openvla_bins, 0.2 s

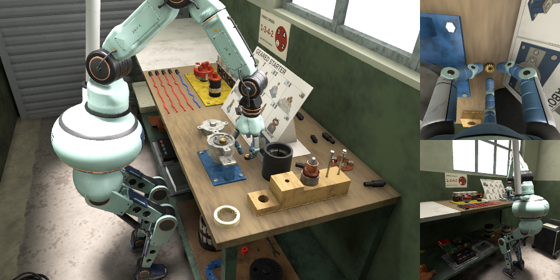R 132 39 1214, 0 84 55, 99 8 -11, 29, tips 0 -23 146, 20 11 147, -19 11 147. Base. Camera 1509, 0 -84 -55

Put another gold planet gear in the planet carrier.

127 136 133 128 128 128 53 128 128 128 128 128 128 128 128 128 128 128 128
